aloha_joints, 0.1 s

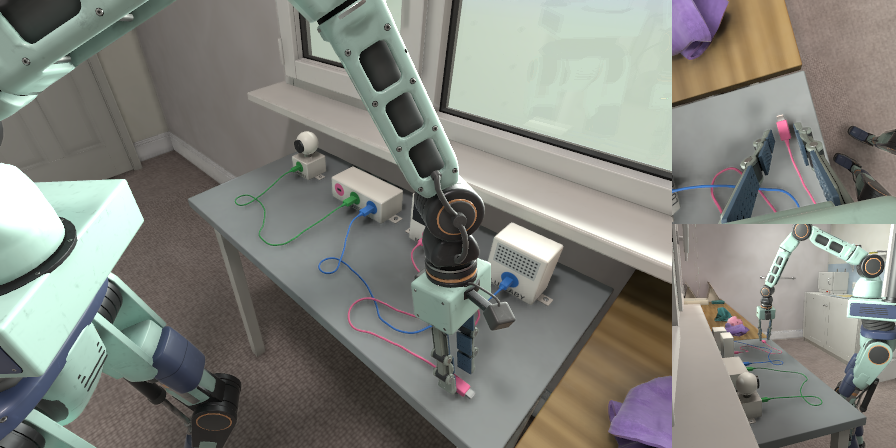R joints -16 59 -14 96 5 20 53, 578 5 40, 14 -16 -98, -74 -67 0, 36. Torso joints 411. Base. Camera 423 -321 578, -3 79 -61, 100 0 -5
[-0.281, 1.025, -0.245, 1.667, 0.087, 0.351, 0.920, 0.26, 0.411, 0.000, 0.000, 0.000]

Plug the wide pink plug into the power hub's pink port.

[-0.276, 1.056, -0.238, 1.654, 0.087, 0.330, 0.916, 0.26, 0.412, 0.000, 0.000, 0.000]
